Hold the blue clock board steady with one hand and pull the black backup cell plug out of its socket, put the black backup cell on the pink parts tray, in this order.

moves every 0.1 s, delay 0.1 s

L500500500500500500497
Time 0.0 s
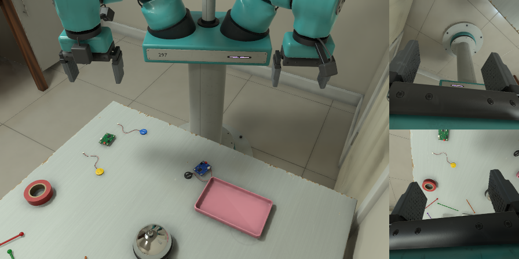C546 R443610396500600499600500492094 L559615396501600501400500508094

R504503501502503496500 L496503498500502500500
R512507503505507490496 L490507496500504500495
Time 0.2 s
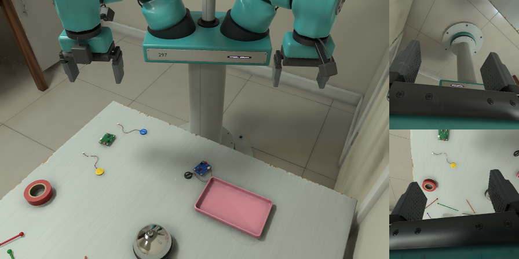C546 R444610396502600500599498490094 L558615395500600501400500509091

R521514504508513482500 L481514493500507500500
R531520506512520475497 L472520490500511500494
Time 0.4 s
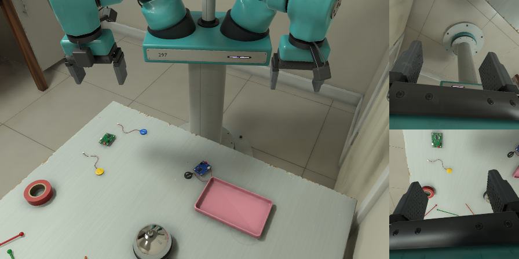C546 R448613397515599505597486481090 L554618394501600501401500514086

R536522506514525471500 L467525488500513500500
R537521505514527471500 L467526489499513500495
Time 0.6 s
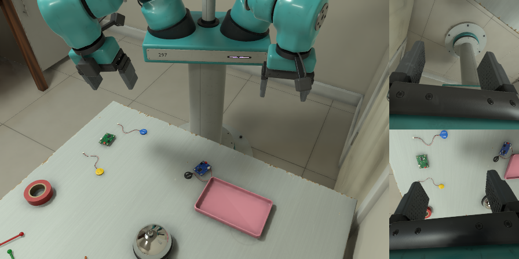C546 R456618398537592510587469462087 L547623392501600501403501524080

R537522502514529472500 L467528490499513500500
R535521500514530474495 L469528491500512500495
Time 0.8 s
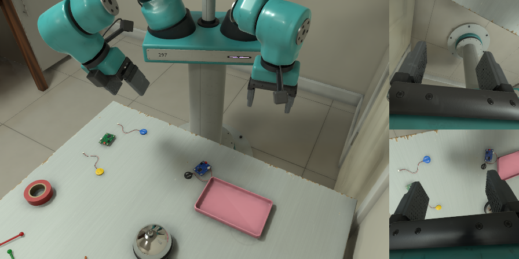C546 R464623399557581508569458441087 L540629389501600500406501533075

R533523498514533476500 L469529490500512500500
R531523496514534478497 L470529491499512500495
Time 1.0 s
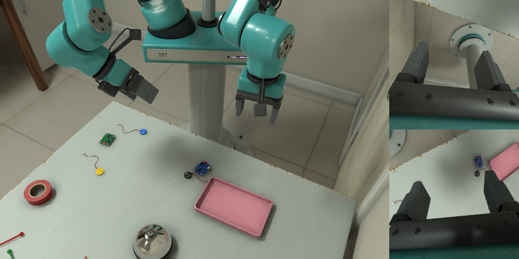C546 R472628398572569500544454423082 L533635387501600500409501542070

R529525494515535479500 L470531492500512501500
R526526493516535482500 L471531493500511501495
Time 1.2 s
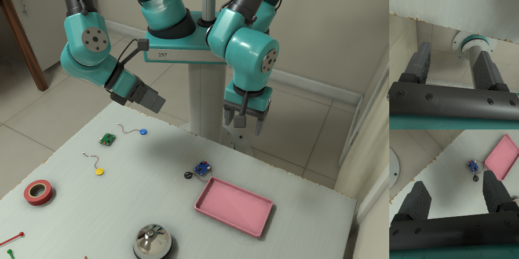C546 R479633397581557487514459410079 L526642385501600500414500550065

R523527492516534484500 L473531493499510500500
R520529492516534486500 L474530493499510500500
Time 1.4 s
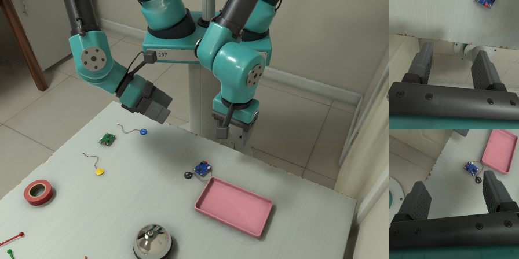C546 R484639395582550472486471405079 L520649384501600500418501557060

R516529492515531489496 L476528495500509501497
R512527493514527491500 L480525496500508501500
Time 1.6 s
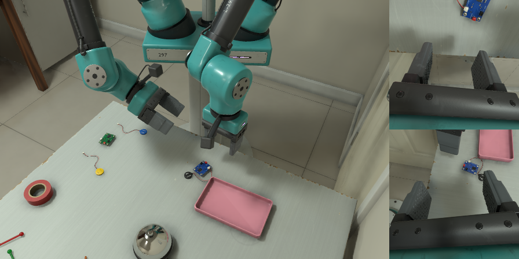C546 R488645393578546458461484409075 L515656382500600500422500563057

R509523495512522493500 L484520497500506500500
R507517497508516495500 L488514497500505500500
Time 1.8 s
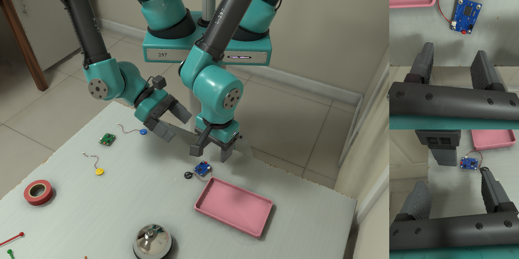C546 R490651392573546450446495416075 L511660382500600500425500567057

R504511499505510497500 L493509499
R501505500
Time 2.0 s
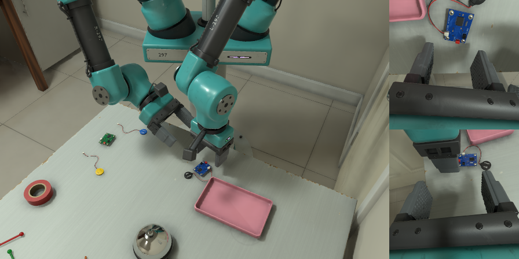C546 R491653391570547446439499421075 L509663382500600500427500569057

R500502500501501500500
hold
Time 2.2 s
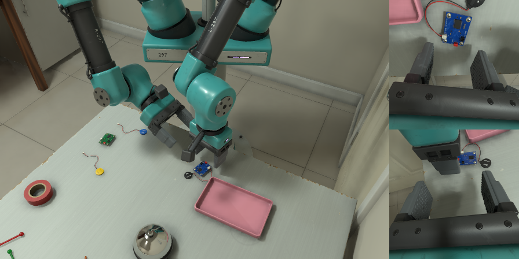C546 R491654391569547445438500421075 L509663382500600500427500568057

hold
L501503498500501500492
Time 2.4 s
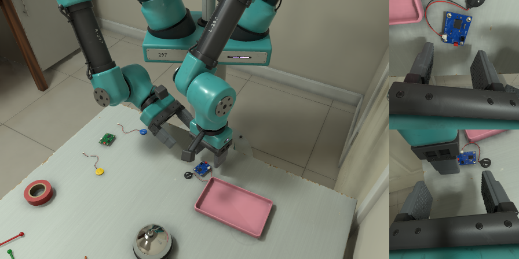C546 R491654391569547445438500421075 L509663382500600500427500568057

L501507496500501500486
L501509497
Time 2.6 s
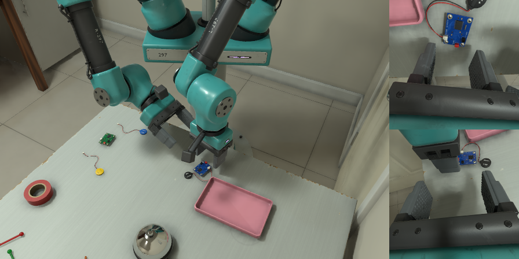C546 R491654391569547445438500421075 L509664381500600500428500569043

L500509499500500500497
L500508500
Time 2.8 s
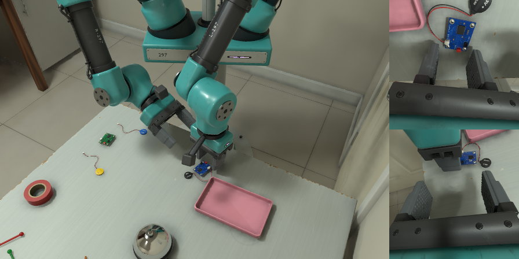C546 R491654391569547445438500421075 L509666380500600500428500569040

L500505500
hold
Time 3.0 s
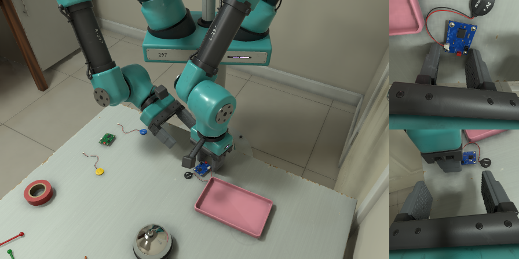C546 R491654391569547445438500421075 L509667380500600500428500569040

L500501500
L500500500500500500484
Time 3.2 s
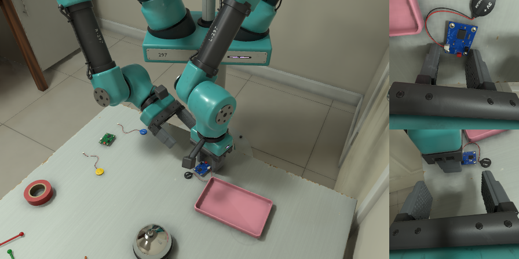C546 R491654391569547445438500421075 L509667380500600500428500569040

hold
L500500500
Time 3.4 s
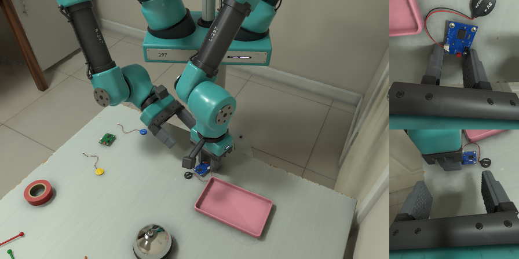C546 R491654391569547445438500421075 L509667380500600500428500569030

hold
L500500501
L501500502
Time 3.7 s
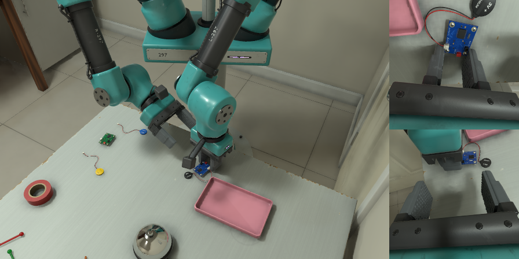C546 R491654391569547445438500421075 L509668380500600500428500569029

L502499502500499500500
L503499503500497500500
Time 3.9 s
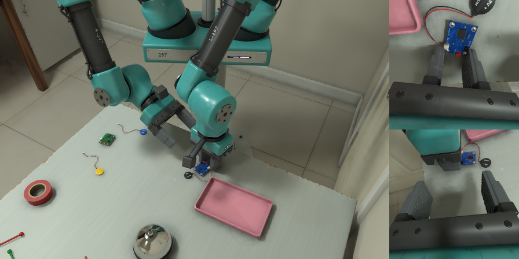C546 R491654391569547445438500421075 L510667381500600500427500569029

L503499505500496500500
L504500506500496500500
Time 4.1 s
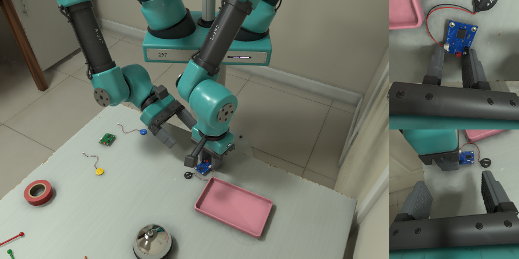C546 R491654391569547445438500421075 L510667382500600500425500566029

L504501506500496500500
L503501505500497500500
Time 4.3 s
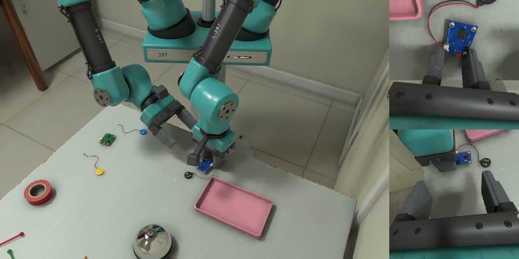C546 R491654391569547445438500421075 L511667383500600500423500564029

L502501503500498500514
hold
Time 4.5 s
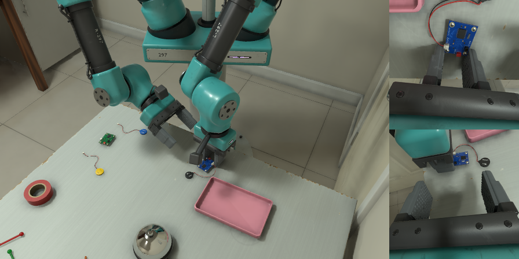C546 R491654391569547445438500421075 L512668384500600500422500563034

hold
hold
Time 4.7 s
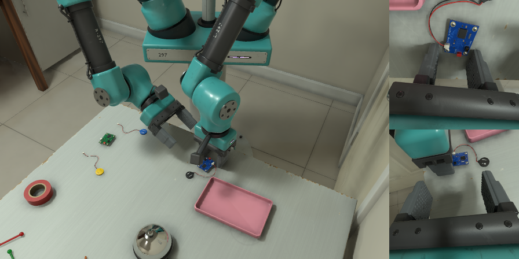C546 R491654391569547445438500421075 L512668384500600500422500563043

hold
hold
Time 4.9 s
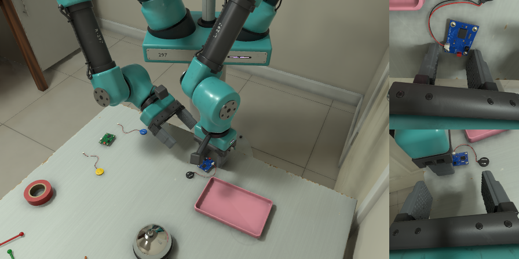C546 R491654391569547445438500421075 L512668384500600500422500563043

L500499500
R501500500 L501493500500500500503
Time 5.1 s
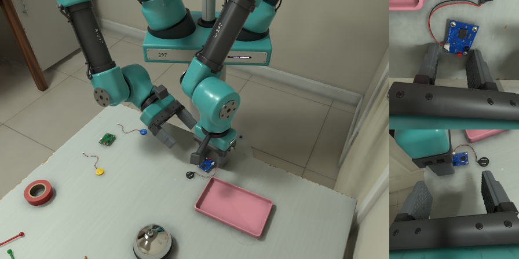C546 R491654391569547445438500421075 L512667384500600500422500563043

R503500498500501500497 L502486498500502500508
R506501494 L503484494500514501500
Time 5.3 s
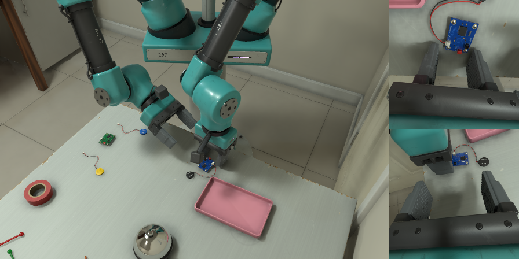C546 R492654391569547445438500422072 L512664384500600500423500564051

R509502491 L505485490500528502506
R511502490499501500500 L507488487499537502500
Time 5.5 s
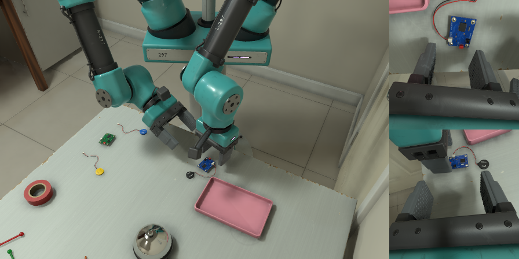C546 R494654389569547445438500422072 L513661382499600500438499578057

R511501490499501500496 L508490486499541502505
R510502490500501500500 L508494486499542501500
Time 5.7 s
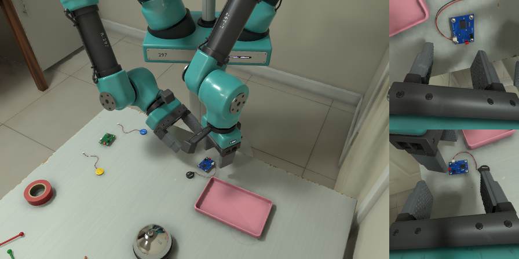C546 R496654387568547444437499422068 L515659379497600500465499594062

R510502490 L507496486499543501504
R511502490500501499500 L507499487500543502500
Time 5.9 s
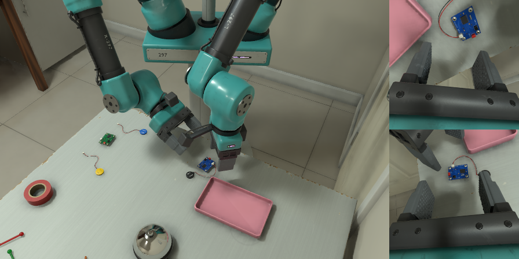C546 R498655384568547444436500423068 L517658375496600501497499600066

R511502490500501500497 L507501488500542502500
R509502491500501500500 L506502490499537501500
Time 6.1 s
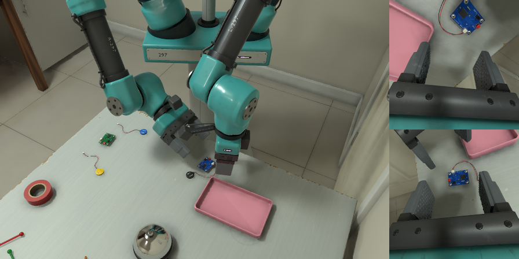C546 R501655382568547443436500423065 L518658373495600503529499596066

R507501493500501500500 L505501491499531501504
R506501494500501500500 L504501493500525501500
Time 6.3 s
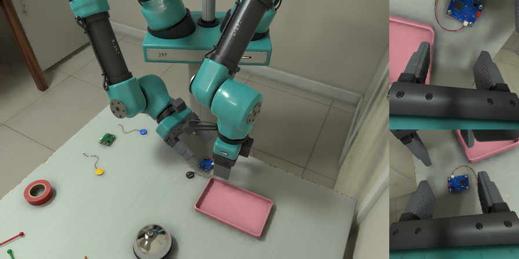C546 R502656380567547443435500424065 L519658371495600504551500586070

R504500496 L503501495500519501500
R502500498 L502501497499510501500
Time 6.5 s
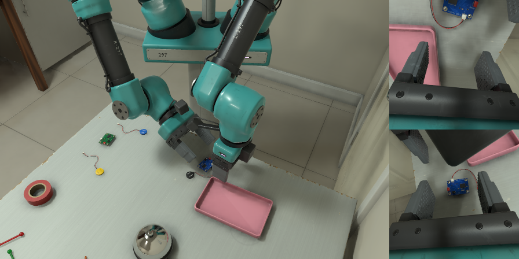C546 R503656379567547442435500424065 L520659370495600505564500577070

hold
L500500500500500500500
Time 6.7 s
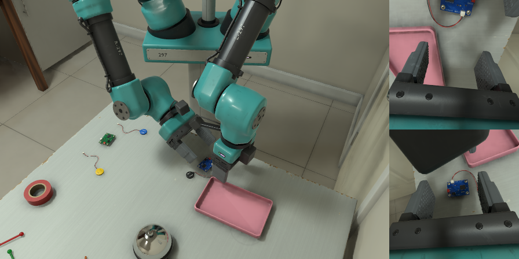C546 R503656379567547442435500424065 L520659369494600504566501576070

hold
R500501500500500500494
R501503499 L499501501
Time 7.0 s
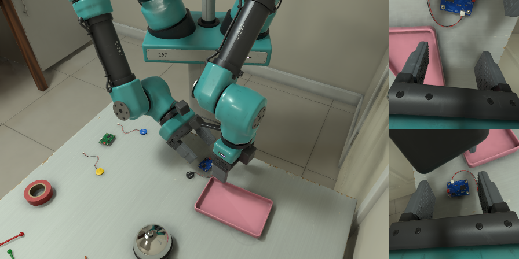C546 R503656379567547442435500424064 L520659369494600504566501576070

R503506498500500500493 L498502502500500500497
R504509497 L498503503
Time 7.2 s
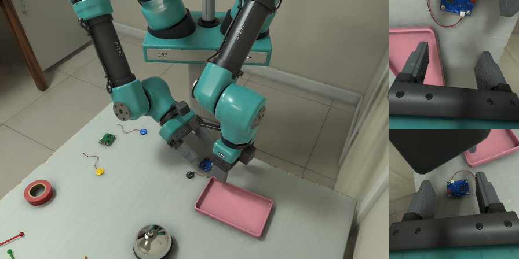C546 R504657379567547442435500424055 L520659370494600504565501576069

R504510496500500500495 L497503503
R503510496 L496503503
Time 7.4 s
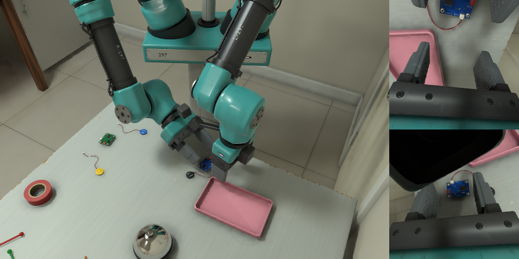C546 R505659378567547443435500424049 L519660370494600504566501576067

R503511497 L496504504500499499497
R502509499 L497504504
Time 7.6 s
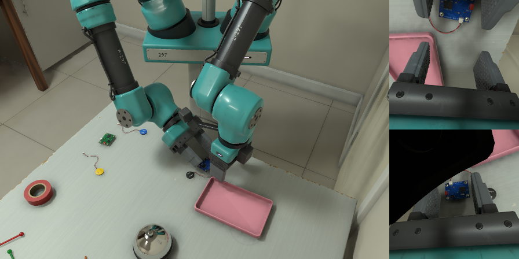C546 R505661377567547442435500424048 L519660371494600504565500576064

R500505500500500500493 L497503503
R500503500 L497503503
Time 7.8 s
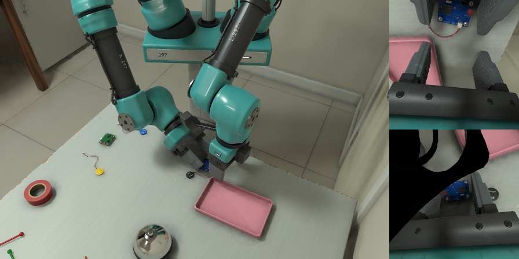C546 R506663377567547442435500424043 L518661372495600504565500576064

R500501500500500500492 L497503503501500500500
L498502502
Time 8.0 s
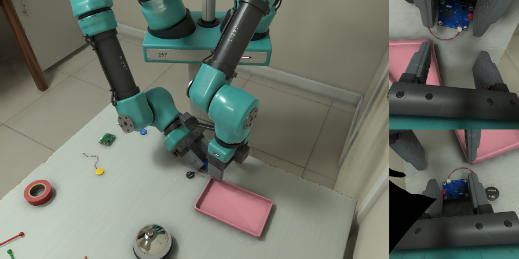C546 R506663377567547443435500424040 L517662372495600504565500576064

L499501502500500500497
hold
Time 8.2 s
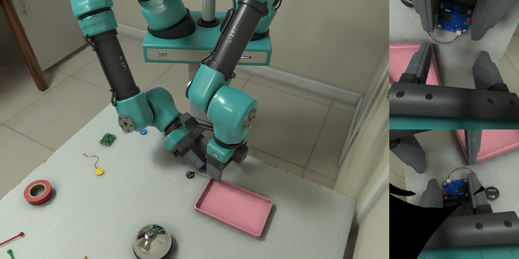C546 R506663377567547442435500424039 L517662373495600505565499576064

hold
hold
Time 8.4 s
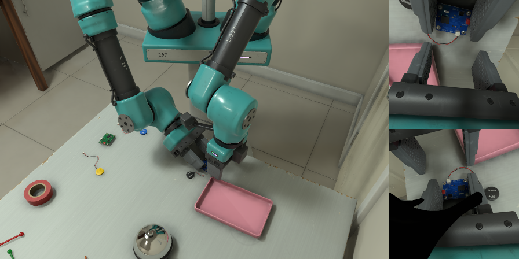C546 R506663377567547442435500424039 L517662373495600505565500576061

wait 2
L499500500500500500481
L498500500500501500500
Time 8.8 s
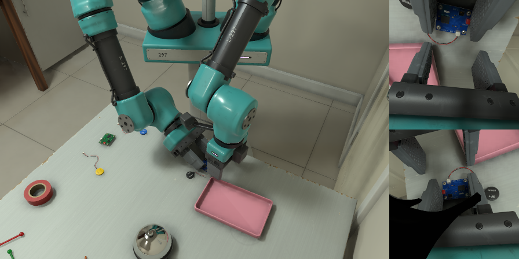C546 R506663377567547442435500424039 L517662373495600505565500576058

L498501500500501500468
L499501501
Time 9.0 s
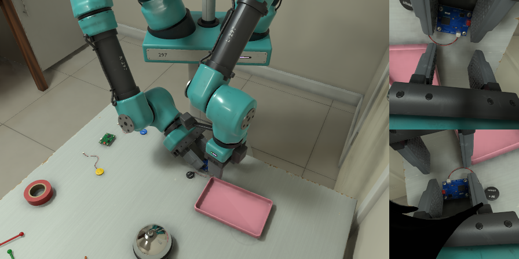C546 R506663377567547442435500424039 L516662373495600505566500576040

L499502501500500500477
L499504501
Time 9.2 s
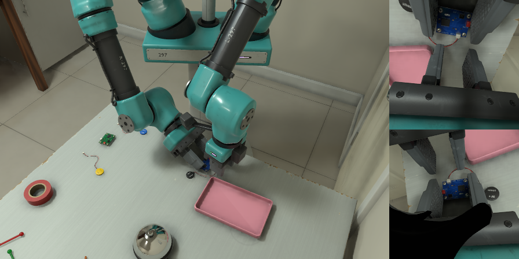C546 R506663377567547442435500424039 L516663373495600505566500576022

L499505501500500500494
L499505501
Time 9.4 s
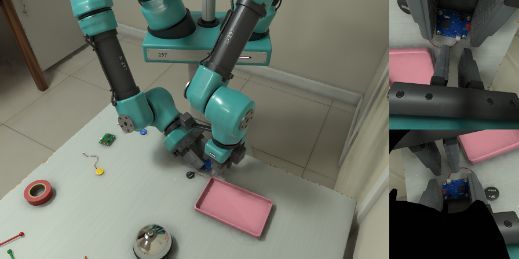C546 R506663377567547442435500424039 L516664374495600505566499576016

L499506501
L499506501
